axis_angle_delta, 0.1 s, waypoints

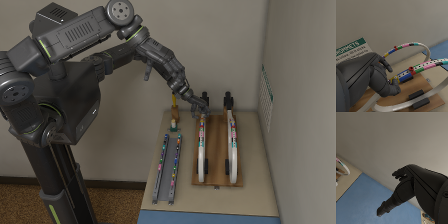R 484 -142 722, 0 0 -100, 100 0 0, 81, tips 13 -10 103, 18 89 104, 3 90 105, -11 90 102, -24 88 86. L 524 286 285, 14 -34 -93, -99 -14 -10, 11, tips 15 -22 91, 15 -54 92, 6 -37 54, -9 -36 47, -18 -35 44. Base. Camera 683 -836 1097, -23 80 -56, 97 22 -8

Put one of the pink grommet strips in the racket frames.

right position: -0.1 0.0 0.0; rotation: 0.38 -0.93 -0.02 0.1
left position: -4.7 -2.1 2.0; rotation: -0.12 -0.98 0.15 0.2; gripper: 1.7; thumb: -0.1 0.2 0.0; index: 0.0 -0.4 0.0; middle: 0.0 0.0 0.6; ring: 0.0 0.2 0.3; little: 0.0 0.0 0.1
base: 0.0 0.0 0.0
